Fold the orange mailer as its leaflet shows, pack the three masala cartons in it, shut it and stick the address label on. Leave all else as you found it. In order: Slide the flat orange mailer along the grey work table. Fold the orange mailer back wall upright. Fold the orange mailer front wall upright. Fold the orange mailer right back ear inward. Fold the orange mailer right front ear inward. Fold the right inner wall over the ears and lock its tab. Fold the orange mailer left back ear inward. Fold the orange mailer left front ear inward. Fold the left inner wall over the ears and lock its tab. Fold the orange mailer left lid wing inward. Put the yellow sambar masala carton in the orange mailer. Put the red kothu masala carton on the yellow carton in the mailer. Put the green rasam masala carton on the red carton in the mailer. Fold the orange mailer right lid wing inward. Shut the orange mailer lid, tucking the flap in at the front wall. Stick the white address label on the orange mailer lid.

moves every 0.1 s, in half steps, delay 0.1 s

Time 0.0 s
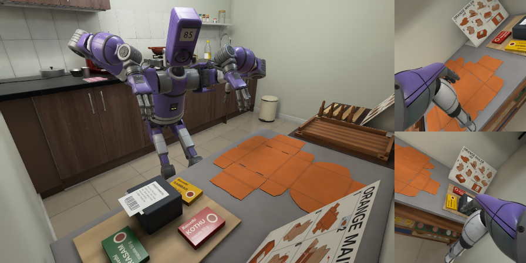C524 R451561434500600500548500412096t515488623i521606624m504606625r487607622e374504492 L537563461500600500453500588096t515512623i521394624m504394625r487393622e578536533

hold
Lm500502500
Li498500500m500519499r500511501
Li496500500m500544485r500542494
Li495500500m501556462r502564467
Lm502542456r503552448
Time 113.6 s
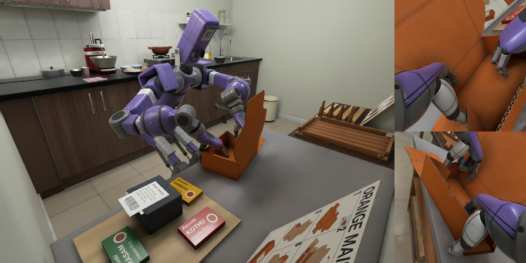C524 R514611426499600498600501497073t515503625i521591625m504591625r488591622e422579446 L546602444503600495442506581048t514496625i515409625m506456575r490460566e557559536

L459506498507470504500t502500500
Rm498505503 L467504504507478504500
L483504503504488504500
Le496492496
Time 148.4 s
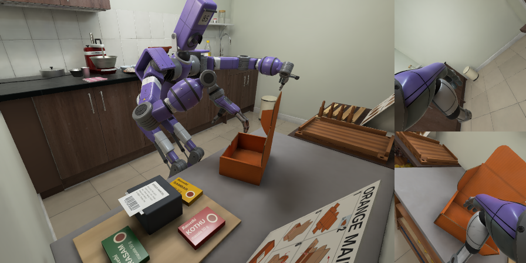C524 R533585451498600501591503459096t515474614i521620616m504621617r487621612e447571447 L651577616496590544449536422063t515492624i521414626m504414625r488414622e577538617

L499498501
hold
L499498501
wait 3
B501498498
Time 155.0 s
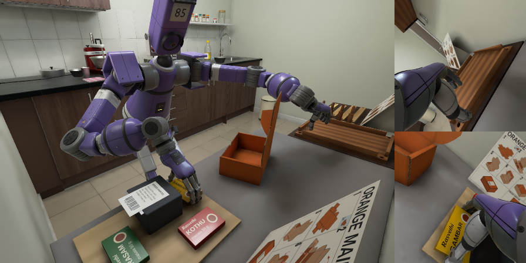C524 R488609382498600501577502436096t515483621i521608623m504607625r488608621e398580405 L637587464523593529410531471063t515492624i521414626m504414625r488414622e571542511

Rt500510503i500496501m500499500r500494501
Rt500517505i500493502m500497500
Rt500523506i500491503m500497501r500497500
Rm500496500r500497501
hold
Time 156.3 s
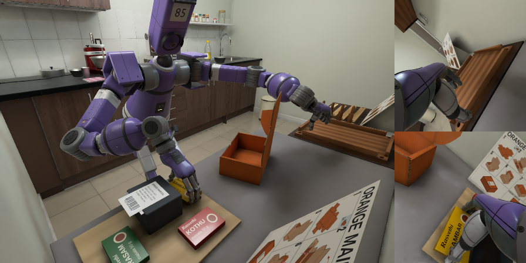C524 R487607382498600501577503436096t515484622i521606624m504605625r488604622e398580405 L637587464523593529410531471063t515492624i521414626m504414625r488414622e571542511

R504430504500496500500
R523440517500484500500
R541462530500470500500
R551474537500464500500 L500500500
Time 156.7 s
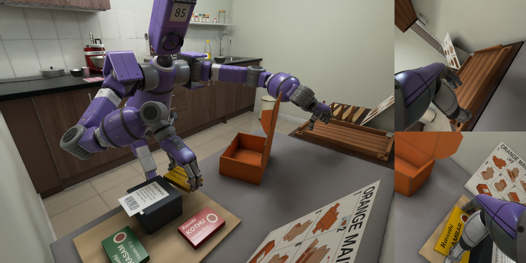C524 R491595385498600501582502443096t515484622i521606624m504605625r488605622e404576401 L637587464523593529410531471063t515492624i521414626m504414625r488414622e571542511

R553474540500464500500
R555474541501464499500
R555474541501464499500
R556474543501464499500
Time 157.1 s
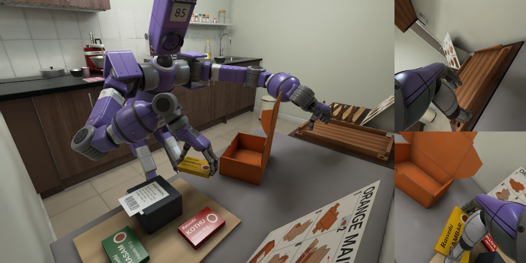C524 R502590393498600501594502467096t515484622i521606624m504605625r488605622e416575399 L637587464523593529410531471063t515492624i521414626m504414625r488414622e571542511

R556476543499464499500
R556480543499462499500
R553482543501464499500
R553486543501464499500
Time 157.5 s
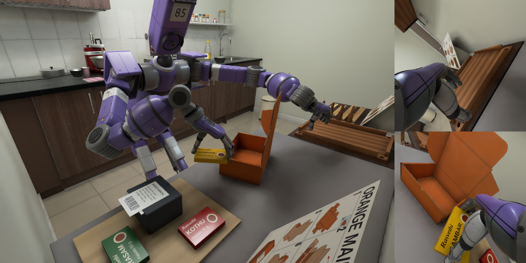C524 R514585402498600500600502495096t515484622i521606624m504605625r488605622e429573398 L637587464523593529410531471063t515492624i521414626m504414625r488414622e571542511

R555490544501464499500t500520504m500496501
R555494544500464500500
R555498544500464500500
R552502544500464500500
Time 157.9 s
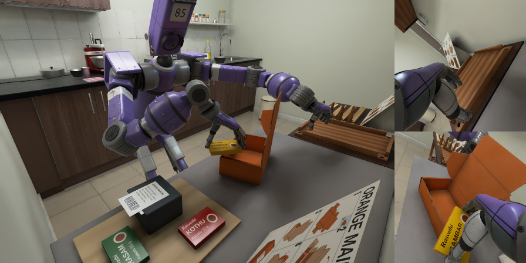C524 R526583412498600500598502522096t515485622i521606624m504605625r488605622e442571400 L637587464523593529410531471063t515492624i521414626m504414625r488414622e571542511

R552504544500464500500t500513504i500494502m500497501r500498500
R551508543500464500500t500509503i500496501m500498500
R551512543500464500500t500508502i500498501m500499500r500499500
R548514543499464499500t499510503r500498501
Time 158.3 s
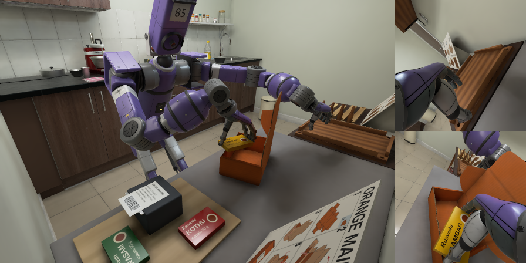C524 R537585422497600499588503548096t515483621i521606624m504605625r488604621e455569405 L637587464523593529410531471063t515492624i521414626m504414625r488414622e571542511

R545514540499466499500t499517504i500495501m500497500r500497501
R530508527500478500500t499519505i500492503m500495501
Rt500520505i500490503m500494501
Rt500520505
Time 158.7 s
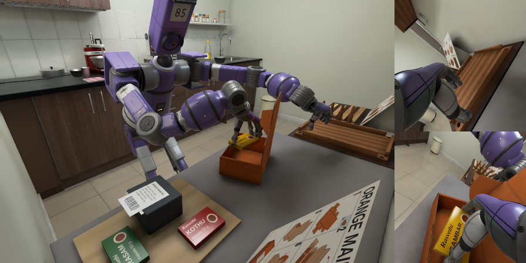C524 R545587428498600499577503564096t515484622i521606624m504605625r487605622e462567409 L637587464523593529410531471063t515492624i521414626m504414625r488414622e571542511

hold
R501504499m500494501
R506528497500502500500
R509556497500504500500
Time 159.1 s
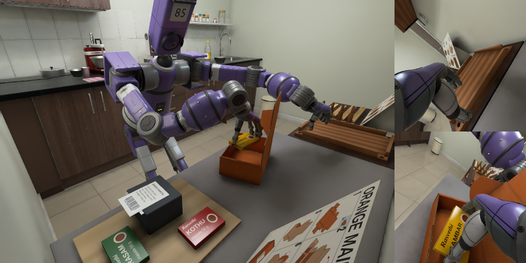C524 R545587428498600499577503564096t515485622i521606624m504605625r487605622e462567408 L637587464523593529410531471063t515492624i521414626m504414625r488414622e571542511

R509568497
R509566497500502497500
R507562496e490522507
R504554496
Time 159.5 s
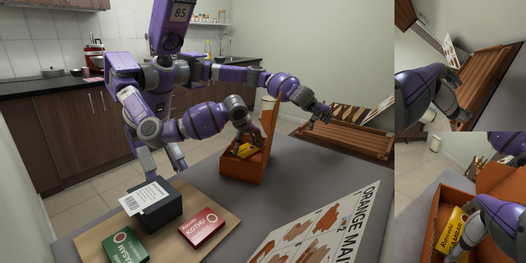C524 R547602428498600499578502562096t515485622i521606624m504605625r487605622e460574411 L637587464523593529410531471063t515492624i521414626m504414625r488414622e571542511

R503538497
R503528500t499514504i500494502m500495501
R503514500t500505502i500498501m500498501r500499500
Rt500499500i500501500m500501500r500501500
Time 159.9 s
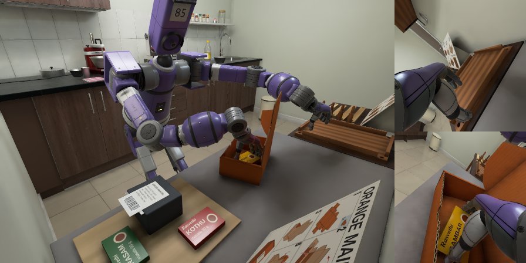C524 R548610427499600499578502562096t515484622i521606624m504605626r487605622e460576412 L637587464523593529410531471063t515492624i521414626m504414625r488414622e571542511

Rt500499499i500501499m500502499r500502500
Rt500498499i500502499m500502499r500502500
Rt500499499i500504498m500503499r500503499
Rt500496497i500508495m500507496r500507496
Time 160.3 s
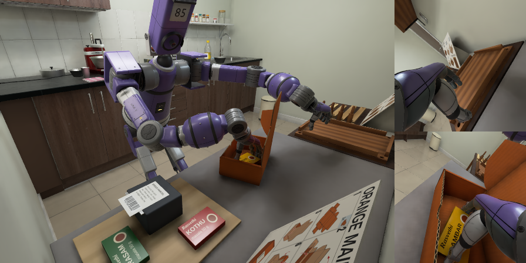C524 R548610427499600499578502562096t515481620i521607624m504607625r487607622e460576412 L637587464523593529410531471063t515492624i521414626m504414625r488414622e571542511

Rt500495496i500511494m500508496r500508495
Rt500498498i500512493m500506496
Ri500508495
Rt500502500i501504497
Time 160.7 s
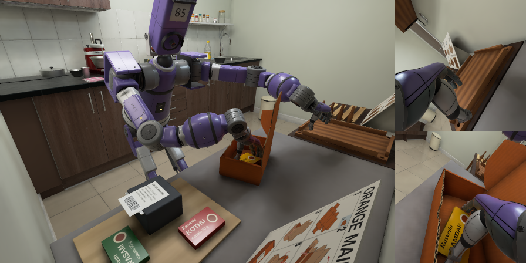C524 R548610427499600499578502562096t516477618i521614620m504615621r487615617e460576412 L637587464523593529410531471063t515492624i521414626m504414625r488414622e571542511

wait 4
Ri500504497
Ri500504497
Ri500504497
Ri500504497
Ri500504497
Ri500504497
R500494500i500504497
R497460503i500504497
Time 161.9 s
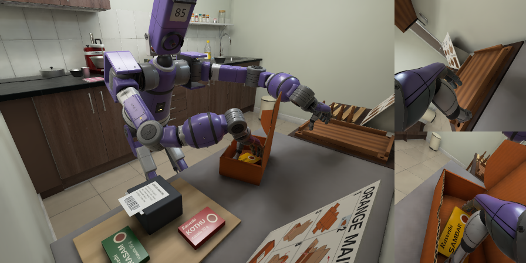C524 R548610427499600499578502562096t515479618i521614621m504615620r487615617e460576412 L637587464523593529410531471063t515492624i521414626m504414625r488414622e571542511

R494424503i500504497
R490402504i500504497
R484406501500504500500t500502502i500493503m500498502r500498502
R470434473500516500500t500507505i500488505m500492505r500492505
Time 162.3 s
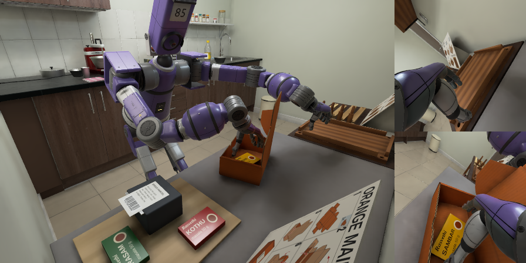C524 R546593428499600498578502562096t515479618i521614621m504615620r487615617e461569409 L637587464523593529410531471063t515492624i521414626m504414625r488414622e571542511

R455466440501530501500t500511506m500488505r500488505
R448486422501538501500t500511504m500487503r500487503
R448490419500540500500i500497500m500495501r500496501
R451494425500538500500t500503501m500496500r500497500
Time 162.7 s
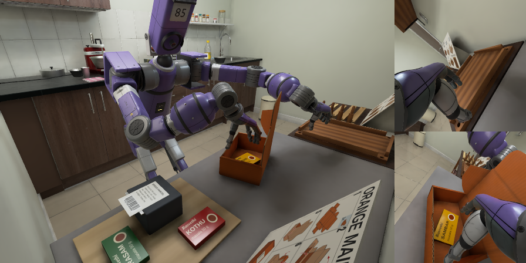C524 R537586415499600499591502542096t515490624i521602625m504602625r487602622e449570402 L637587464523593529410531471063t515492624i521414626m504414625r488414622e571542511

R452498423500538500500t500499500
R455500423500538500500t500499500e444498480
R457504422499538499500t500503500
R460506422499538499500
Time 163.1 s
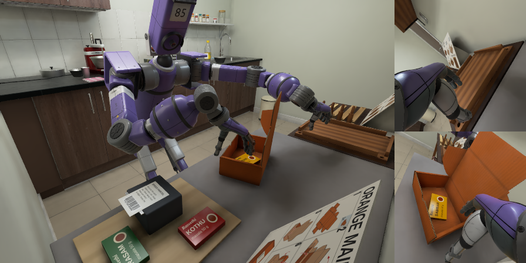C524 R527586398499600499599501515094t515490624i521600625m504600625r487601621e437570398 L637587464523593529410531471063t515492624i521414626m504414625r488414622e571542511

R461510423500538500500
R464514426500538500500
R467516426499538501500
R468516428499538501500
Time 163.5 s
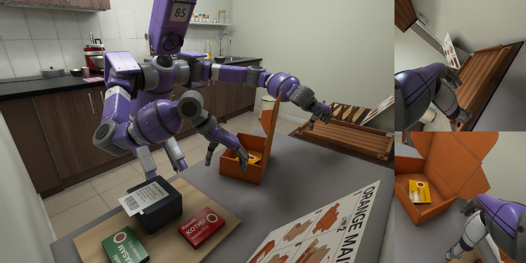C524 R520588384499600500599500490091t515494624i521600625m504600625r487601621e430571397 L637587464523593529410531471063t515492624i521414626m504414625r488414622e571542511

R469516429500538500500
R471516433500538500500
R472516435499538501500
R472512438499538501500
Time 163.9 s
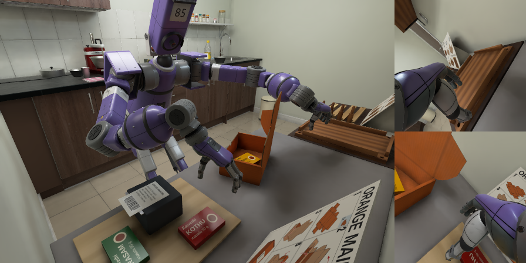C524 R513591369499600500592501462091t515494624i521600625m504600625r487601621e425571396 L637587464523593529410531471063t515492624i521414626m504414625r488414622e571542511

R475510440500538500500
R475508443500540500500
R474504445500540500500
R474500447501538501500
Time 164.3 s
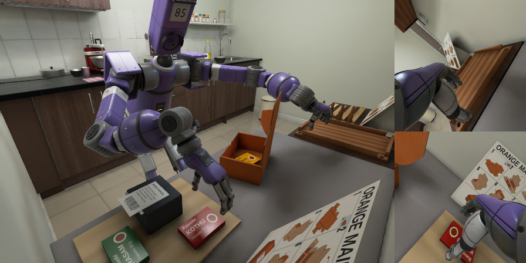C524 R507594354499600501575502434091t515494624i521600625m504600625r487601621e424570396 L637587464523593529410531471063t515492624i521414626m504414625r488414622e571542511

R475498452501536501500
R486498472500520500500
hold
hold
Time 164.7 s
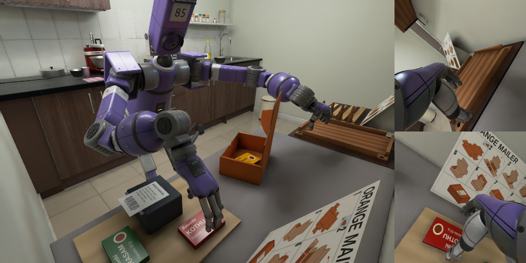C524 R502593346499600502560503420091t515494624i521600625m504600625r487601621e425569396 L637587464523593529410531471063t515492624i521414626m504414625r488414622e571542511

R500500500499500501500
hold
hold
hold
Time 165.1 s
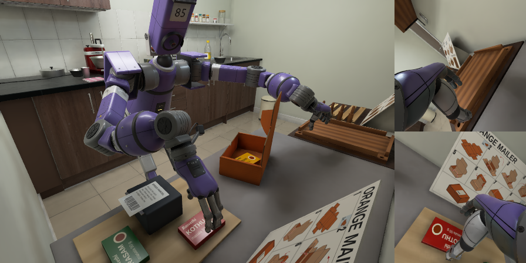C524 R502593346498600502560503420091t515494624i521600625m504600625r487601621e425569396 L637587464523593529410531471063t515492624i521414626m504414625r488414622e571542511

hold
R501500501
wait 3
R501540507
R504578513e486530514
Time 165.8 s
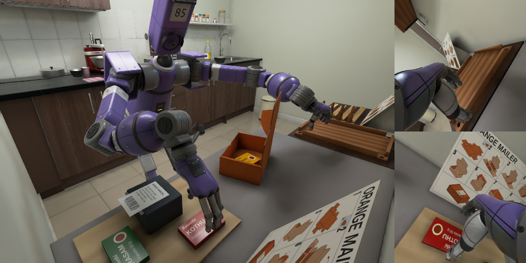C524 R503594346498600502560502420091t515494624i521600625m504600625r487601621e424571396 L637587464523593529410531471063t515492624i521414626m504414625r488414622e571542511

R503576511501500499500
R500548503
R500530500
R501520501
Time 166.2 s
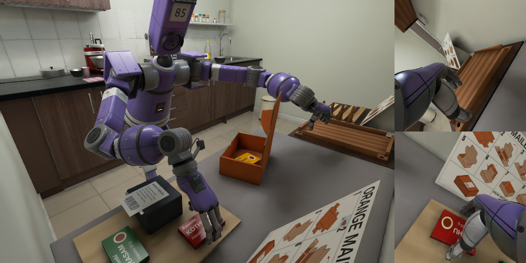C524 R503608348499600502560503420091t515494624i521600625m504600625r487601621e423575398 L637587464523593529410531471063t515492624i521414626m504414625r488414622e571542511

hold
hold
hold
R500502500t500508500i500494500m500494500r500494500
Rt500513500i500488500m500488500r500489500
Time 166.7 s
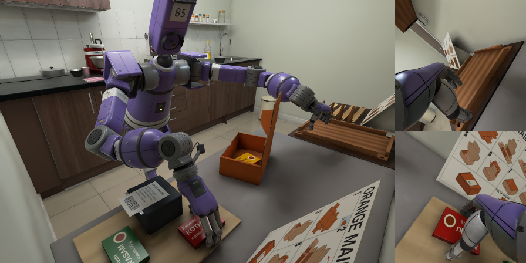C524 R503609348499600502560502420091t515494624i521600625m504600625r487601621e423576399 L637587464523593529410531471063t515492624i521414626m504414625r488414622e571542511

Rt500514500i500488500m500487500r500488500
Rt500506500i501489500m500488500r500488500
Ri501495500m500495500r500499500
Rt499507500i500499500m500500501r500499500
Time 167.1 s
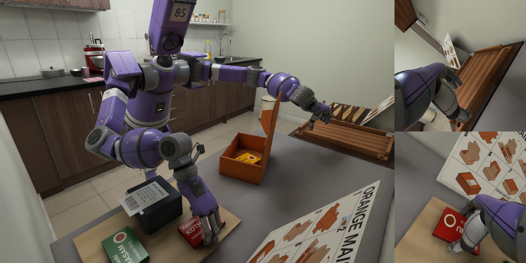C524 R503609348499600502560502420068t516504624i521586625m504588625r487588622e423576399 L637587464523593529410531471063t515492624i521414626m504414625r488414622e571542511

Rt500516500i500497500m500500501r500499500
Rt500523499i499493500m500498500
Ri500491500m500497500r500497500 L500500500
Ri500490500m500495499
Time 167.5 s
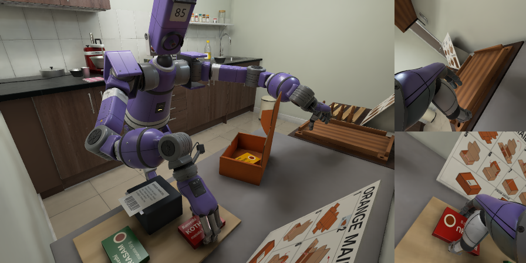C524 R503609348499600502560502420065t516507624i521587625m504588625r487589622e423576399 L637587464523593529410531471063t515492624i521414626m504414625r488414622e571542511

hold
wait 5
R500488500
R500470500
R500444500
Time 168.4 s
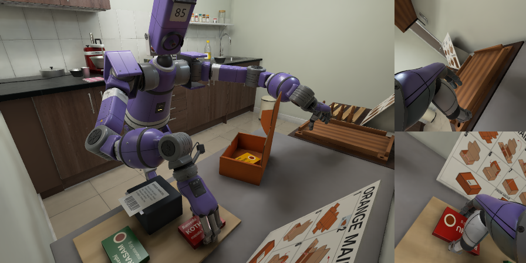C524 R503609348499600502560503420065t516507624i521587625m504588625r487589621e423575399 L637587464523593529410531471063t515492624i521414626m504414625r488414622e571542512

R504428504500498500500
R529440533500492500500
R555464564501484501500
R563476581501482501500
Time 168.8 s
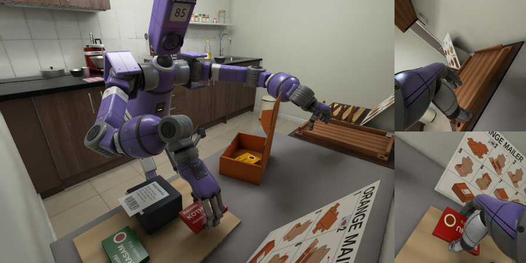C524 R507595353499600502564503423065t516507624i521587625m504588625r487589621e427571397 L637587464523593529410531471063t515492624i521414626m504414625r488414622e571542511

R563474587501482501500
R557476587501482501500e540494506
R553476588500484500500e540494506
R552476592500486500500
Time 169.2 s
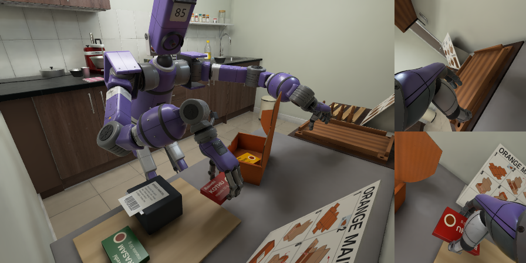C524 R520590372497600502573504432065t516507624i521587625m504588625r487589621e436571398 L637587464523593529410531471063t515492624i521414626m504414625r488414622e571542511

R549478595500486500500
R546480598500486500500
R543484598500486500500
R542490596500486500500
